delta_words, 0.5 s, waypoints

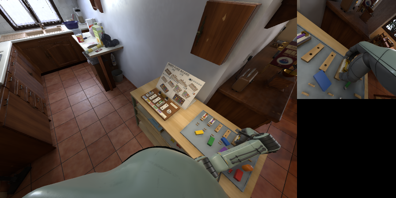R 661 736 248, 0 100 0, 77 0 63, 56, tips 19 19 149, 31 93 150, 9 94 149, -13 50 70. Base. Camera 1614, 0 76 65, 100 0 0

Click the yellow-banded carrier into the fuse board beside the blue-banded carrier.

R left 60 up 39 away 43 tipaway 0 close 15t502533493i498483497m499484496r499503498
